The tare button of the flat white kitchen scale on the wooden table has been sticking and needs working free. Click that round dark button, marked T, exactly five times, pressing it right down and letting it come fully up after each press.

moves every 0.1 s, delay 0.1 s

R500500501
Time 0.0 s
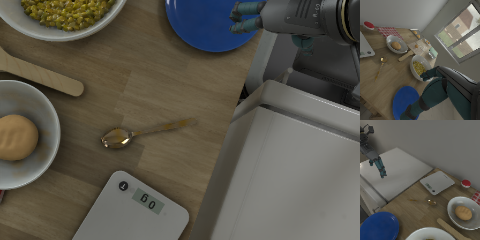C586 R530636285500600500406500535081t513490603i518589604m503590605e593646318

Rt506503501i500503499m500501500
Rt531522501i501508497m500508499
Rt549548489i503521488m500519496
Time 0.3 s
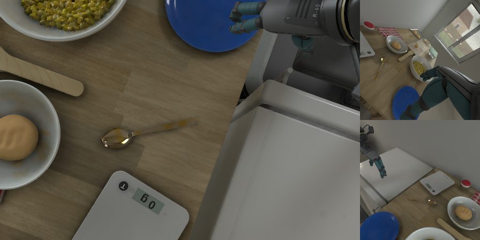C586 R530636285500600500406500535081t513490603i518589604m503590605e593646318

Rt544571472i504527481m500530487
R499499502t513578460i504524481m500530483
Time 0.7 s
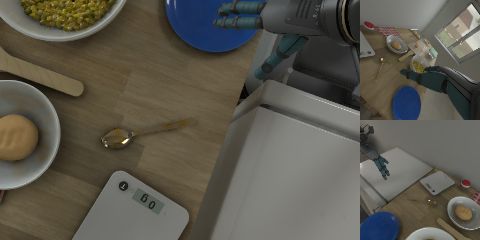C586 R530636285500600500406500535050t568554582i521615588m503618595e593646318

Rt491508497i499497503
Rt495495506i494478517m500480512
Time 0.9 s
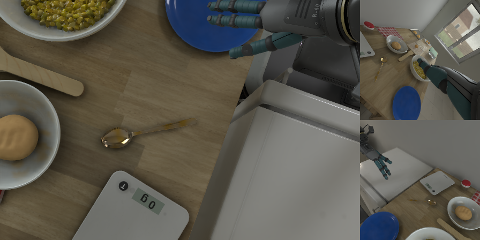C586 R529636285500600500406500535027t554582565i522619584m503625590e593646318

Rt491482510i492450523m500440513
Rt482471509i493433518m501416486
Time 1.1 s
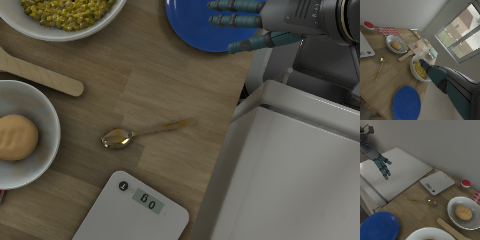C586 R529636285500600500406500535023t552582566i521614589m503623591e592646318

Rt473463499i497445507m502432462
Rt475469493i500467499m502466460
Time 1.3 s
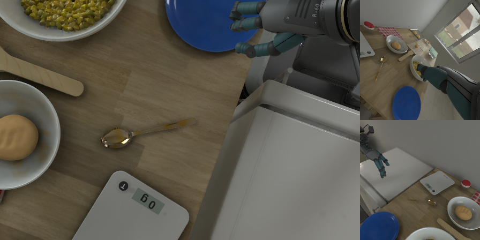C586 R529636285500600500406500535000t543569575i514577607m503571603e592646318

Rt484480494m501492478
Rt493491497
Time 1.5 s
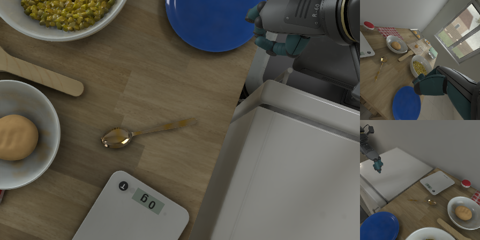C586 R529636285500600500406500535000t527548572i514549607m505538569e592646318

Rt498497499
R494503496500498501500t499499499i500497499m500500499
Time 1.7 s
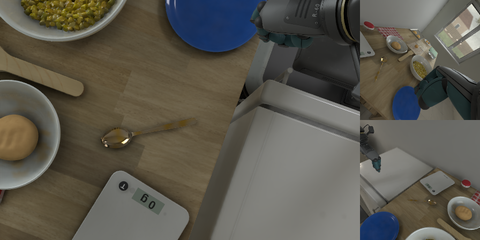C586 R529636285500600500406500535000t520540569i514545606m505537563e592646318

R485509488500494502500t499499499i500497499
R472518477500489504500t499499499i500497499
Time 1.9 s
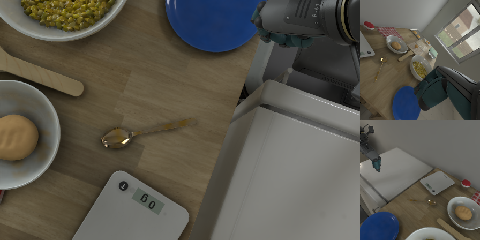C586 R529636285500600500406500534000t520539568i514544606m505537563e592646318

R460525467500485507500t499499499
R453532460500482509500t499499500
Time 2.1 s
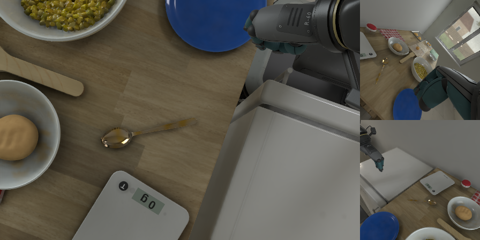C586 R526638283498600500405498530000t519538568i514541605m505537562e592646317

R449536456499480510500
R448539455499479510500t499500500
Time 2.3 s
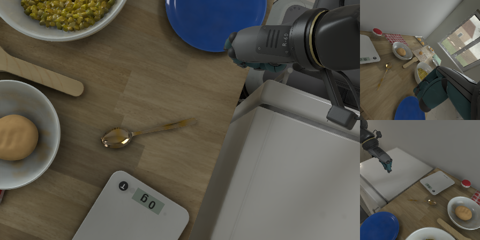C586 R520642277494600501403494522000t519537567i514540604m505537562e591647317

R448540455498478511500t499500500
R449542455498478511500
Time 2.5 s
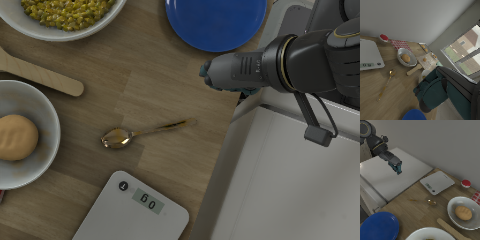C586 R512648270490599500401490512000t518537567i515540604m505537562e589648316

R450543456498478512500
R451545457498478513500
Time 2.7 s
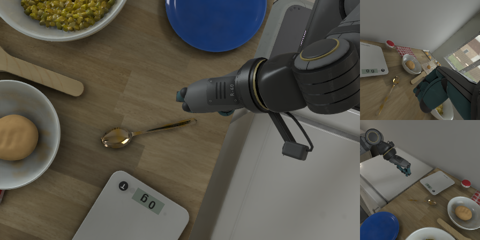C586 R504654263485599498401485501000t518537567i515540604m505537562e587649315

R451547458497477513500
R453549459497477514500
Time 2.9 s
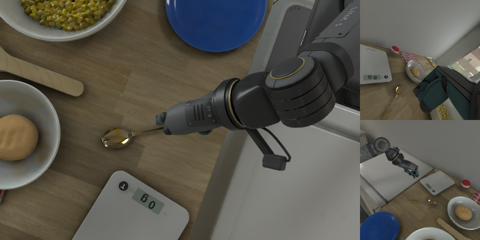C586 R496661256479598495403479490000t518537567i515540604m505537562e584650314

R454550460496476514500
R458550463496477515500
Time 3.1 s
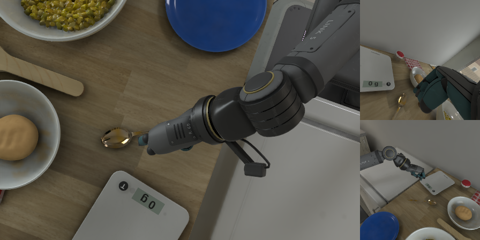C586 R489668249474596491406472479000t518537567i515540604m505537562e581653313

R462548466496479514500
R469543472496482513500
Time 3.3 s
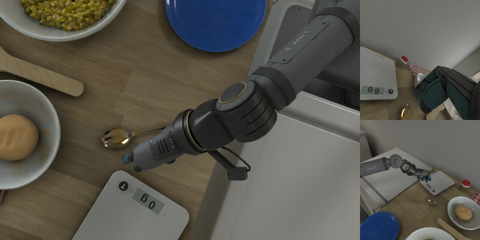C586 R482675243468594486412465468000t518537567i515540604m505537562e577655313

R475536478496485511500
R483525485497489508500
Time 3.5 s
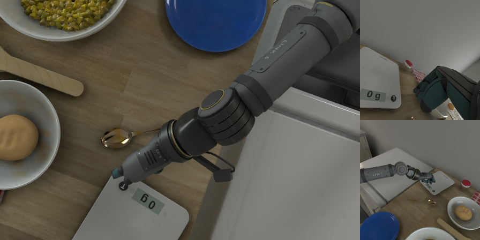C586 R477682238464591481418459460000t518537567i515540604m505537562e573658312

R490515492
hold
